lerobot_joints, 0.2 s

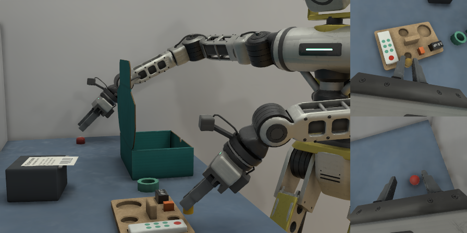R joints 62 96 -90 74 -84 20 7, 395 -718 66, 62 -33 -71, -47 -88 0, 62. L joints 69 26 -80 70 -92 43 -22, 607 29 52, 37 -59 -72, -85 -53 0, 18. Torso joints 376. Base. Camera 1134 563 329, -67 -73 -16, -74 68 0
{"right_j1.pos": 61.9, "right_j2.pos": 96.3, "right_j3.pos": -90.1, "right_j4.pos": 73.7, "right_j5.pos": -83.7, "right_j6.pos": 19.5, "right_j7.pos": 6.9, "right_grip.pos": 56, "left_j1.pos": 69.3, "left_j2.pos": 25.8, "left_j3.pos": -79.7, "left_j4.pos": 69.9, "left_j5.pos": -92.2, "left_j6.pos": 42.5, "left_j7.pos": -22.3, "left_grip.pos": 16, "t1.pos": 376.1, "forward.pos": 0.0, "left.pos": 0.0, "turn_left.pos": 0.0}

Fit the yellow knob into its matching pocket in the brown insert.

{"right_j1.pos": 61.9, "right_j2.pos": 96.4, "right_j3.pos": -90.1, "right_j4.pos": 73.8, "right_j5.pos": -83.9, "right_j6.pos": 19.5, "right_j7.pos": 7.1, "right_grip.pos": 56, "left_j1.pos": 72.7, "left_j2.pos": 18.6, "left_j3.pos": -82.0, "left_j4.pos": 61.2, "left_j5.pos": -92.8, "left_j6.pos": 48.4, "left_j7.pos": -21.4, "left_grip.pos": 0, "t1.pos": 376.1, "forward.pos": 0.1, "left.pos": -0.1, "turn_left.pos": 0.0}
